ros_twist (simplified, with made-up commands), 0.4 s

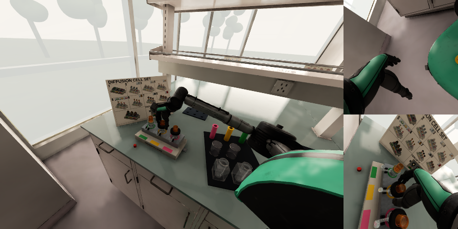R 553 -283 965, -2 -1 -100, 100 4 -2, 54, tips 15 11 125, 24 80 125, 6 81 126, -10 43 56, -22 42 51. L 131 312 419, -13 16 -98, -99 7 14, 96, tips 15 12 123, 21 -106 124, 4 -106 125, -13 -107 122, -28 -104 102. Base. Head -32 28. Camera 121 -49 1344, 70 -47 -54, -53 -85 5

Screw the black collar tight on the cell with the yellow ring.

right_twist: {linear: {x: -0.001, y: 0.001, z: 0.001}, angular: {x: 0.00, y: -0.01, z: 2.00}}
right_gripper: {position: 0.054}
right_thumb: {thumb_x: 0.000, thumb_y: 0.003, thumb_z: 0.000}
right_index: {index_x: 0.000, index_y: 0.000, index_z: 0.000}
right_middle: {middle_x: 0.000, middle_y: 0.000, middle_z: 0.000}
right_ring: {ring_x: 0.000, ring_y: -0.006, ring_z: 0.016}
right_little: {little_x: 0.002, little_y: -0.006, little_z: 0.013}
left_twist: {linear: {x: 0.000, y: 0.000, z: 0.000}, angular: {x: 0.00, y: 0.00, z: 0.00}}
left_gripper: {position: 0.096}
left_thumb: {thumb_x: 0.000, thumb_y: 0.000, thumb_z: 0.000}
left_index: {index_x: 0.000, index_y: 0.000, index_z: 0.000}
left_middle: {middle_x: 0.000, middle_y: 0.000, middle_z: 0.000}
left_ring: {ring_x: 0.000, ring_y: 0.000, ring_z: 0.000}
left_little: {little_x: 0.000, little_y: 0.000, little_z: 0.000}
cmd_vel: {linear: {x: 0.000, y: 0.000}, angular: {z: 0.000}}
head: {pan: 0.00, tilt: 0.00}
